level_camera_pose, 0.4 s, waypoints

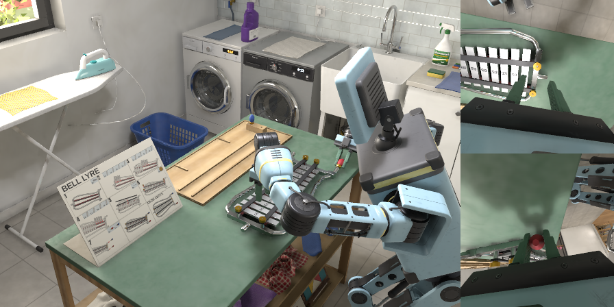R 486 1112 1764, -37 76 -52, 81 0 -58, 25. L 118 977 1352, -1 100 0, -64 0 -76, 44. Base. Camera 1145, 0 51 86, 100 0 0
R621778691463576448581500442025 L529744588499600500436500424044 B500500500

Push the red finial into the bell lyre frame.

R620779690463576447581500442000
